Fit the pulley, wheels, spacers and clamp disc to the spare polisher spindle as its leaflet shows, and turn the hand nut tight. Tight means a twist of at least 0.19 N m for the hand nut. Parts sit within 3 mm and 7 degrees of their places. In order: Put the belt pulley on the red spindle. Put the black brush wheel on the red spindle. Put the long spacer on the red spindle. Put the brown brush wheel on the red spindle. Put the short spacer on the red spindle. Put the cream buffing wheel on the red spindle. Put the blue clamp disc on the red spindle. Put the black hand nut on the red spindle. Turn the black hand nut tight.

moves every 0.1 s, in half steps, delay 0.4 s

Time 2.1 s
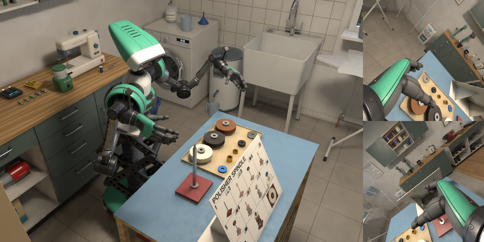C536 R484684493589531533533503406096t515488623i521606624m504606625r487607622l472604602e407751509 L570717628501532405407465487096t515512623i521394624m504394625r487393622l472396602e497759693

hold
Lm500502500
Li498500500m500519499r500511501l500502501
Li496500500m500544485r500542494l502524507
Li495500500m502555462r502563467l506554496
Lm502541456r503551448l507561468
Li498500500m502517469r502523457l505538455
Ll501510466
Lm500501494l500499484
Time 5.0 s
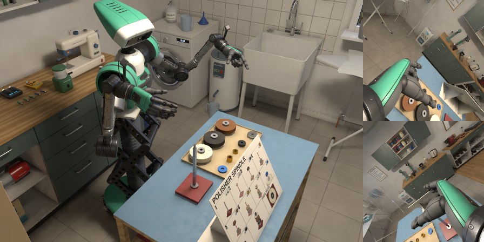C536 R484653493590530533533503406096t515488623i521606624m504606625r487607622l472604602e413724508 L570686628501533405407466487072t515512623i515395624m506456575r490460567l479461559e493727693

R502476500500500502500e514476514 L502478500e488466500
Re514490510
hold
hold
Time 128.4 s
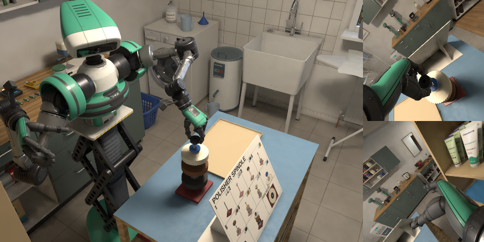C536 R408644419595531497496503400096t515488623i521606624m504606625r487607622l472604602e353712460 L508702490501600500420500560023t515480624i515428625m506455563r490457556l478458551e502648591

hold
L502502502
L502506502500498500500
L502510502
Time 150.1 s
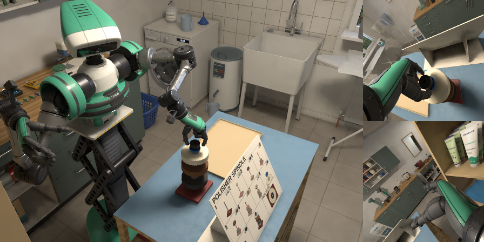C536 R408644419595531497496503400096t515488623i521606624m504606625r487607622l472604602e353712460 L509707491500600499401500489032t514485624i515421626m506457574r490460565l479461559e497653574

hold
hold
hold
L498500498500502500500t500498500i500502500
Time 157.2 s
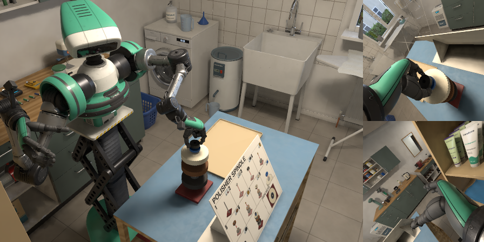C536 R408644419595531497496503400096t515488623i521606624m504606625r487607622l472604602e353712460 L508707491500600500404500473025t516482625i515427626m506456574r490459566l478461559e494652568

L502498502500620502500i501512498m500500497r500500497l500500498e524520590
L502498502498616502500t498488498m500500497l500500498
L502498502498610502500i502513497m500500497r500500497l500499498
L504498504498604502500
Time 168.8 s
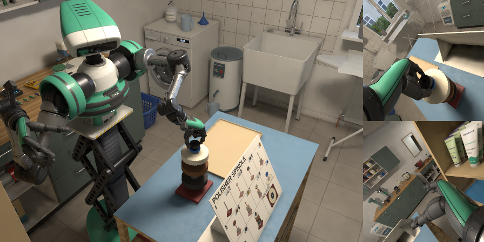C536 R408644419595531497496503400096t515488623i521606624m504606625r487607622l472604602e353712461 L508708491500600500406500465025t515482625i515428626m506456574r490460566l479461559e494652568

L502498502498620500500t499487498i501511498m500500497r500500497e532516603
L502498502498620500500i501512498m500500497r500500497l501499498
L502498502498614500500m500500497l500500498
L502498502500606500500m500500497r500500497l500500498
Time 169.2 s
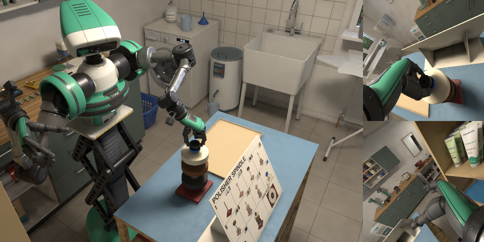C536 R408644419595531497496503400096t515488623i521606624m504606625r487607622l472604602e353712461 L508708491500600501405500530023t517480624i515429625m507456572r490460564l479461558e502651585

L504498500500602502500e508532524
L504496500498600502500m500500497r500500497l500499498
L504496502498602502500
L504498502498604502500
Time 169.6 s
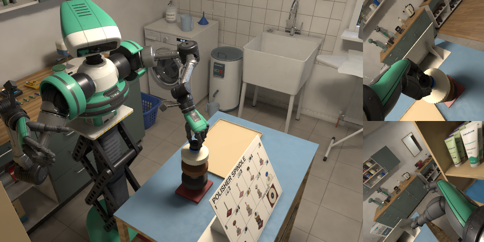C536 R408644419595531497496503400096t515488623i521606624m504606625r487607622l472604602e353712461 L508708491501600500455500589022t517479625i515428626m507456568r491460561l479461555e505656599

L504498500500608502500t497490498m500499498r499499499l500499499
L502498500500614502500e478520406
L502496500500612502500
L502496500498576502500r500499499l500499499
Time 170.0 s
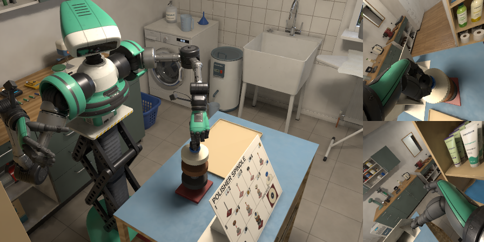C536 R408644419595531497496503400096t515488623i521606624m504606625r487607622l472604602e353712461 L508708491501600500522500598022t517478625i515428626m507456565r491460558l479460553e506664596

hold
L500496502500506500500
Lt497490498r500498499
hold
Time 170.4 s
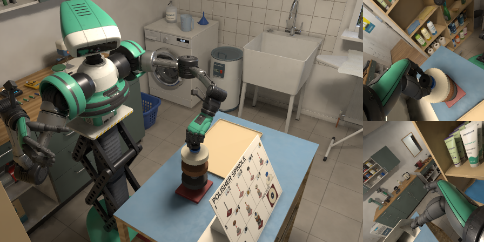C536 R408644419595531497496503400096t515488623i521606624m504606625r487607622l472604602e353712461 L508708491500600500582500558022t517478625i515427626m507455563r490459557l478459552e501667578

L502500500500500500500
hold
hold
hold
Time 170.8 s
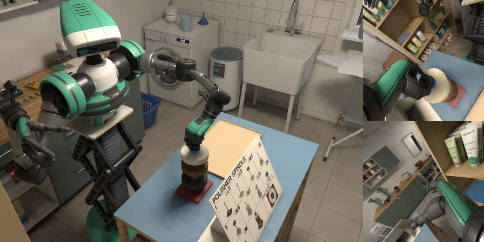C536 R408643419595531497496503400096t515488623i521606624m504606625r487607622l472604602e353712461 L508708491500600499585500552022t516478625i515427626m507455563r490457556l478458551e500667577

L500500500
hold
hold
hold
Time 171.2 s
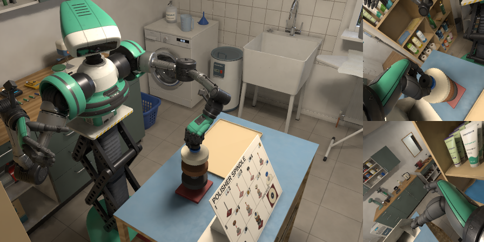C536 R408644419595531497496503400096t515488623i521606624m504606625r487607622l472604602e353712461 L508708491500600499585500552022t515478625i515428626m507455563r490457556l478458551e500667577

L502498500500492500500t499493499i501510498
L502498500502478500500t500498500i501503500
L504498500502440500500t500501500i500499500
L504498500500404500500i500499500e528492597
L502500502498388500500t500502500i499498500
L498498504498390502500t501503500i500498500
L496498502498394502500t500506500i500494500m500501502r500501502l500501501
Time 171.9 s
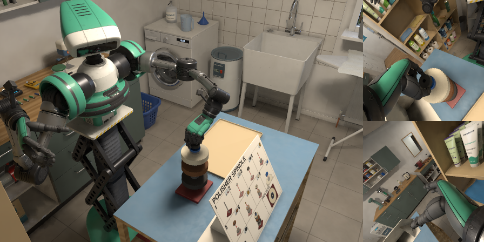C536 R408644419595531497496503400096t515488623i521606624m504606625r487607622l472604602e353712461 L508708491501600500580499560023t515479625i515427626m507455563r490457556l478458551e501667579

L498498500498398500500i500495499m500501506r500502504l500502504e503454532
L498500498498398500500i500497499m500502507r500504505l501503504
L500500498500396500500t500501500i500500499m500501507r500502506l501501505
L500500498500392500500i500501500m500500505r500500504
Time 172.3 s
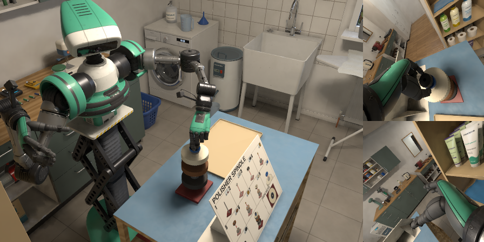C536 R408643419595531497496503400096t515488623i521606624m504606625r487607622l472604602e353712461 L509708491500600501510499600029t515483625i515423626m507456563r490457556l478458551e506663599

L500500500500386500500i500501500r500499503l500500503
L500500500500378498500m500499502r500500502
L498500500500374498500r500500502l500500502
L498498498502374500500r500500502e462496393
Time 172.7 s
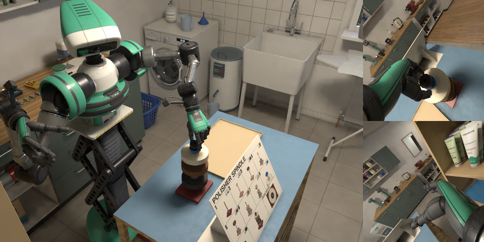C536 R408644419595531497496503400096t515488623i521606624m504606625r487607622l472604602e353712461 L508708491499600500443500582032t515486625i515420625m507457572r490460563l479460557e505655597

L498500498502374500500
L498500500504378500500e444508391
L496500502504414500500
L496500502502458500500e475494464
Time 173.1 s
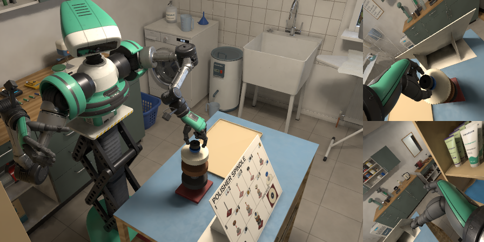C536 R408644419595531497496503400096t515488623i521606624m504606625r487607622l472604602e353712461 L509708491500600498401500512033t515486625i515421625m507456574r490460565l478461559e500653580

hold
hold
L500498502
hold
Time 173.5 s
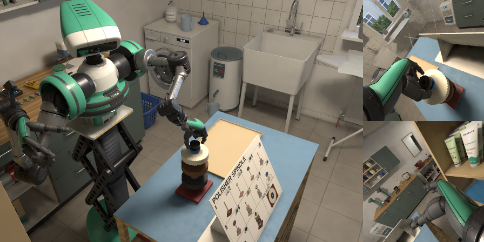C536 R408644418595531497496503400096t515488623i521606624m504606625r487607622l472604602e353712461 L508708491501600499411500454033t515486625i515421625m507456574r490460566l478460559e492654565

Lt500498499i500501500
L500500500502504502500t500495499i500505500
L500498500502506502500t500495500
L500498500502508502500t500496500i500505500
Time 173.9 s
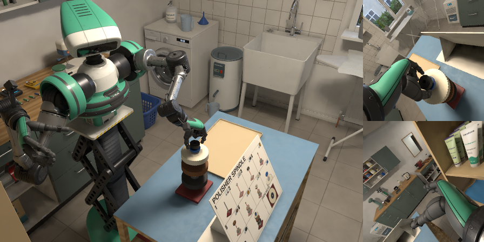C536 R408643419595531497496503400096t515488623i521606624m504606625r487607622l472604602e353712461 L508708491501600499411500454033t515486625i515421625m507456574r490460566l478460559e492653565

L500498500500512500500t500501500i500504500
L500500500500520500500t500502500i500504500
L500500500500530500500i500504500
L500500500500560500500t500496500i500503500
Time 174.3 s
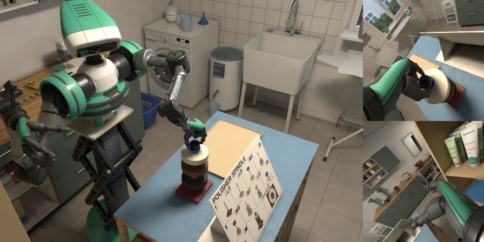C536 R408644419595531497496503400096t515488623i521606624m504606625r487607622l472604602e353712461 L508708491499600500410500457026t515482624i515426625m507456574r490460566l478460559e492653565

L500498500498592500500t500491499i501506499m500500498r500500498l501500499
L500498502498612502500t500489498i501509498m500500497r500500497l501500497e544490599
L500498504500618502500t500489498i501510498m500500497
L500498502500620500500m500500497r500500497l500500497
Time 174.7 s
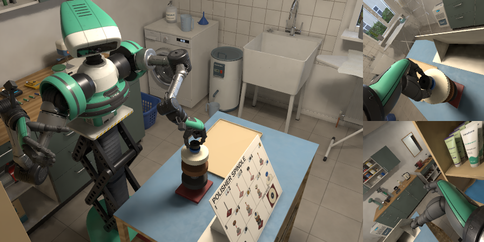C536 R408644419595531497496503400096t515488623i521606624m504606625r487607622l472604602e353712461 L508708490500600501402500479026t515483624i515428625m507456574r490460566l478460559e495652570

L500498502498620502500t499489498i502512497m500500497r500500497e526522592
L502498502498616502500t498489498m500500497l500500498
L502498502498610502500i502512498m500500497r500500497l501499498
L502498502498604502500
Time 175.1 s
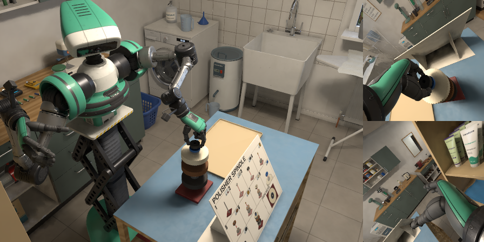C536 R408644419595531497496503400096t515488623i521606624m504606625r487607622l472604602e353712461 L508708490500600502416499554023t517480624i515429625m507456570r490460563l479460556e503652588

L502498502498602502500i501511498m500500497r500499497l500499498
L504498502498602502500
L504498502498604504500i501512497m500500497l500500498e497538458
L504496502500608504500t497490498m500499498r499499498l500499498
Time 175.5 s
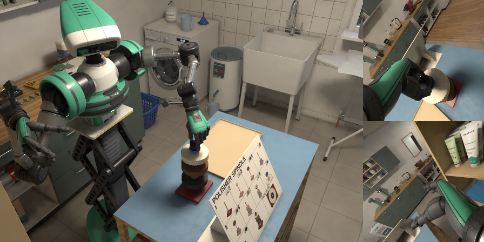C536 R408644419595531497496503400096t515488623i521606624m504606625r487607622l472604602e353712461 L508708491500600502477499597022t517480624i516429625m507456567r491460559l479460554e506658599

L504496500500614502500
L504496500498614502500
L502496500498580504500
hold
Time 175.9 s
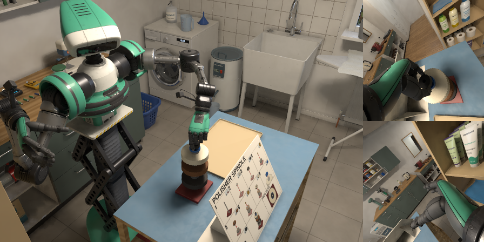C536 R408644419595531497496503400096t515488623i521606624m504606625r487607622l472604602e353712461 L508708491500600501546499589022t517479624i515428625m507456563r490459557l479459551e505666592

hold
hold
L502500502500500500500
hold
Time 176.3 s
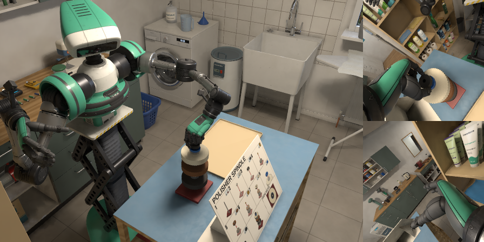C536 R408644419595531497496503400096t515488623i521606624m504606625r487607622l472604602e353712461 L508708491499600500585500552022t517479624i515428625m507455563r490458556l478458551e500668577

hold
L502498500
L502500500500500500500
hold
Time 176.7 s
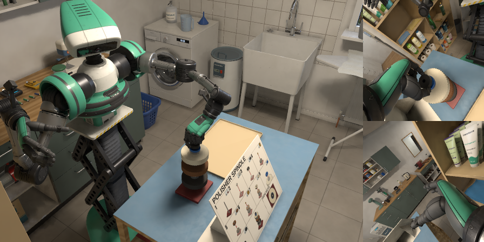C536 R408643419595531497496503400096t515488623i521606624m504606625r487607622l472604602e353712461 L508708491500600500586500552022t516478624i515428625m507455563r490458556l478458551e500668577

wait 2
L502498498502492502500t499494499i501510498r500499500
L504498498502476502500t499498500i500503500
L504498498502438500500t500501500i500499500r500501500
L504498500502402500500t500501500i500498500r500501500e530496595
L502498502500386502500t500502500i500498500
L498498504498388502500t501502500i500498500
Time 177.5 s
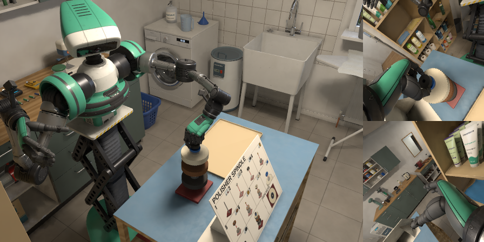C536 R408644419595531497496503400096t515488623i521606624m504606625r487607622l472604602e353712461 L508708491500600500585500553023t516479624i515428625m507455563r490458556l478458551e500668577

L496500502498394500500t500504500i500496500m500500502r500500501l500501501e507458560
Re500500500 L496500500500398500500i500496500m500501506r500501504
L498498498500398500500t500503500i500498500l500501504
L500508498500396500500m500500506r500501507l500501503
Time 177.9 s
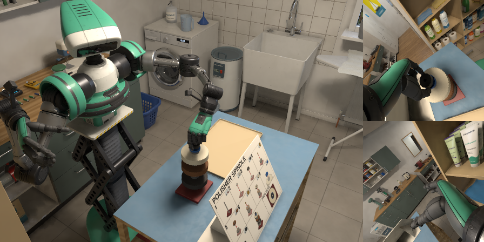C536 R408644419595531497496503400096t515488623i521606624m504606625r487607622l472604602e353712461 L509708491500600501536499593026t515481624i515425626m507455563r490459556l478458551e506666596

L502494496500392498500t500501500m499500506l501501506
L500498498500386498500r500500504
L500498500500378498500r500500502l501501504
L500498500502374498500m500500501r500500502l500500502e470482401
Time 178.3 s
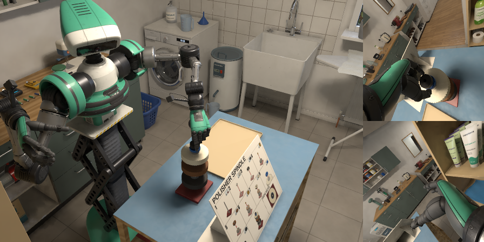C536 R408644419595531497496503400096t515488623i521606624m504606625r487607622l472604602e353712461 L508709491499600501467499595031t515484624i515421626m507456569r490460560l478460553e506658599

L500498500502374500500l500500501
L498498500504374500500
L496502500504378500500e442498391
L496500500504412500500
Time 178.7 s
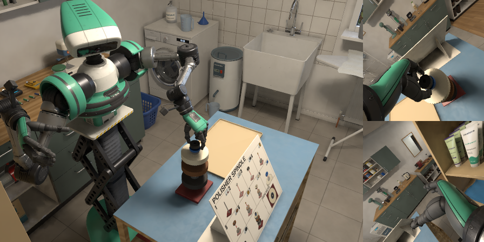C536 R408643419595531497496503400096t515488623i521606624m504606625r487607622l472604602e353712461 L508708491499600500415499553031t515485624i515421626m506456574r490460565l479461558e504655589

L498498502502458498500
L498500504502490500500
hold
hold
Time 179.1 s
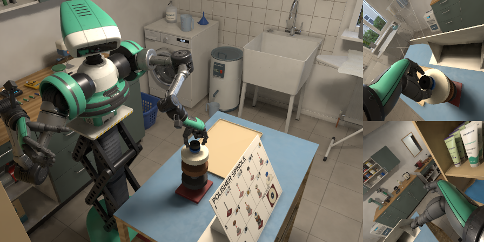C536 R408644419595531497496503400096t515488623i521606624m504606625r487607622l472604602e353712461 L508708491499600499404499471032t515485624i515421626m506456574r490460566l479461559e495655569

hold
hold
hold
L500500500
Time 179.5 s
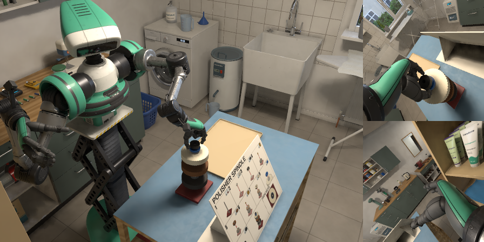C536 R408643419595531497496503400096t515488623i521606624m504606625r487607622l472604602e353712461 L508708491500600500411500454032t515485624i515421626m506456574r490460566l479461559e492654564

hold
hold
hold
L500500500500502500500t500498500i500502500
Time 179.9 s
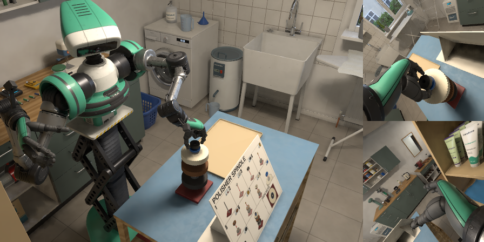C536 R408643419595531497496503400096t515488623i521606624m504606625r487607622l472604602e353712461 L508708491500600500411500454032t515485624i515421626m506456574r490460566l479461559e492654564

L498500500498506500500t500495500i500505500e502490504
L500500502498510500500i500506500
L500498502500514500500t500496500i500506500
L500498500500520500500t499500500i500506499
L500498500500530500500t500501500i500503500
L500500502500540500500t500493499i501508498m500500499r500500499
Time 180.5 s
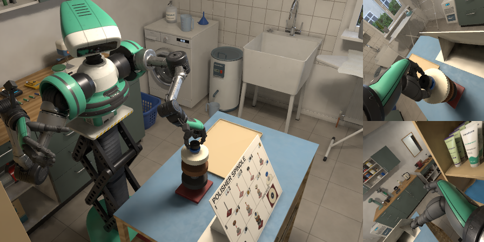C536 R408644419595531497496503400096t515488623i521606624m504606625r487607622l472604602e353712461 L508708491500600500410500457026t515481624i515425626m506456574r490460566l479461559e492653565

L500498502500546500500t501484497i502515497m500500497r500500497l500500497
L500500500500548500500t501483497i502517496l501500497
L500498500498548500500t500491499i501509498m500500497r500500497
L500498500498548500500t499491499m500500497r500500497l501499498e517490540
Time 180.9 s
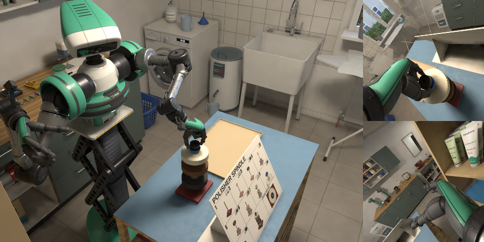C536 R408644419595531497496503400096t515488623i521606624m504606625r487607622l472604602e353712461 L508708491500600500403500476025t516482624i515428625m506456574r490460566l479461559e495652570

L500498500500548500500m500500497l500500498
L500498500500548500500m500500497r500500497l500500498
L500498500500548500500m500500497r500500497l500500498
L500498502498548500500m500500497l500499498
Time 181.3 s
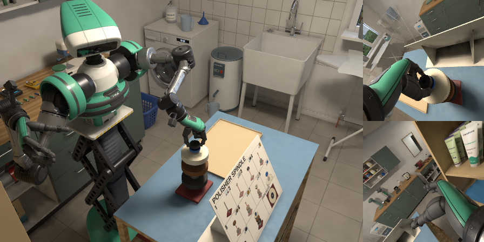C536 R408644419595531497496503400096t515488623i521606624m504606625r487607622l472604602e353712461 L508708491500600500400500509023t516480624i515429625m506456570r490460562l479460556e499651578

L500498502498548500500m500500497r500499498l500499498
L500498502500548500500m500500497r500499498l500499498
L500498500500548500500t499489498i501512498m500499498e509504538
L502498500500548500500t499486497i501514497r500499499l500499499
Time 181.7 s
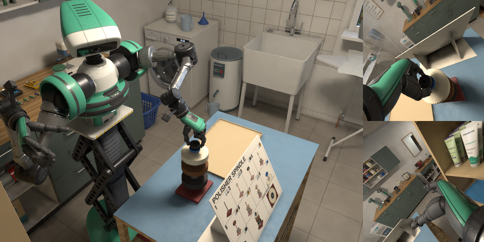C536 R408644419595531497496503400096t515488623i521606624m504606625r487607622l472604602e353712461 L508708491500600501407500537023t516480624i515429625m506456566r490460559l479460554e501651584

L502498502500548500500t499484496i502516496
L502498502500548500500t500481496i503518495r499499499
L502498502498546502500t499480495i503520494r499499499
L502498502498530502500t500479495i503522494r499499499
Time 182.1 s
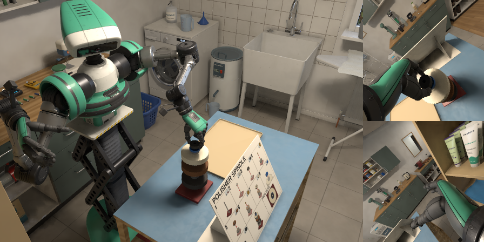C536 R408644419595531497496503400096t515488623i521606624m504606625r487607622l472604602e353712461 L508708491500600500424500565023t516480624i515429625m506456563r490459557l478459551e503653591

Lr500498499
L502498500500502500500t499479495
hold
hold
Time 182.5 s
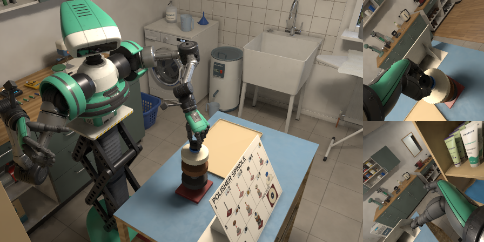C536 R408644419595531497496503400096t515488623i521606624m504606625r487607622l472604602e353712460 L508708491500600500450500587022t517480624i515430625m506455563r490458556l478458551e505656598

L502498502500518500500t499481495i502519494e500496504
L500498502500538500500t499478495i502521494
L502498502500548500500
L502498502500550502500
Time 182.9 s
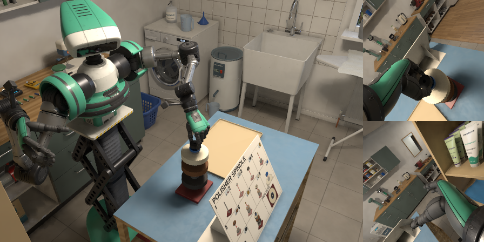C536 R408644419595531497496503400096t515488623i521606624m504606625r487607622l472604602e353712461 L508708491500600500451500587022t516480624i516430625m506455563r490457556l478458551e505656598

L502498502500550502500
L502498502500550500500
L502498502500550500500
L502498502500550500500
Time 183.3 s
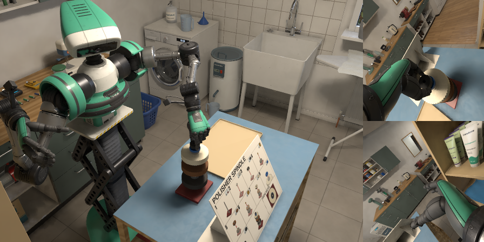C536 R408644419595531497496503400096t515488623i521606624m504606625r487607622l472604602e353712460 L508708491500600500478500597022t517479624i514430625m506455563r490457556l478458551e506658600

L502498502500550502500
L502498500500552500500t498480494i504522493e496516478
L502498500498552500500
L502498500500550500500
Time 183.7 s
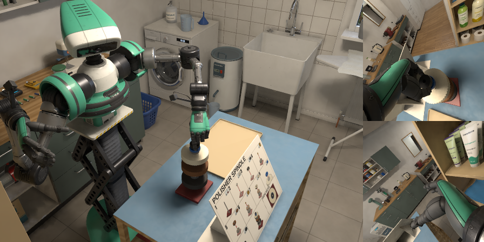C536 R408644419595531497496503400096t515488623i521606624m504606625r487607622l472604602e353712460 L508708491500600500511500599022t517479624i514429625m506455563r490457556l478458551e506662598

L502496502500550502500
L502496502500550500500
L502496500500550500500
L502496500500550500500
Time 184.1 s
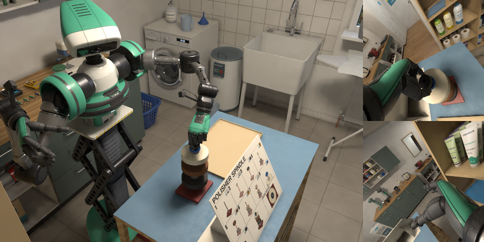C536 R408644419595531497496503400096t515488623i521606624m504606625r487607622l472604602e353712461 L508708491500600500544500590022t517479624i515429625m506455563r490457556l478458551e505666593

L502496500500550500500
L502496500500548500500e479490448
L502496500500532500500
hold
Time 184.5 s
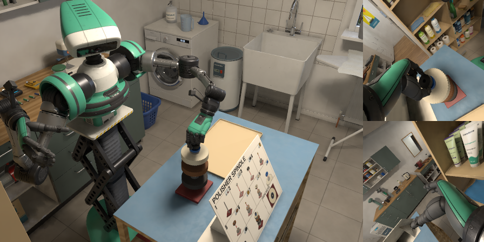C536 R408644419595531497496503400096t515488623i521606624m504606625r487607622l472604602e353712461 L508708491500600500571500570022t516479624i515429625m506455563r490457556l478458551e503668584

Lt497480495
hold
hold
L500500500
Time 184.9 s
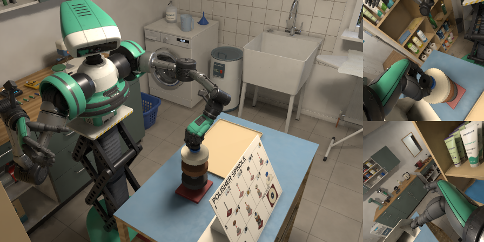C536 R408644419595531497496503400096t515488623i521606624m504606625r487607622l472604602e353712461 L508709491500600499585501553022t517479624i515429625m506455563r490457556l478458551e500667577

hold
hold
hold
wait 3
Lt496480495
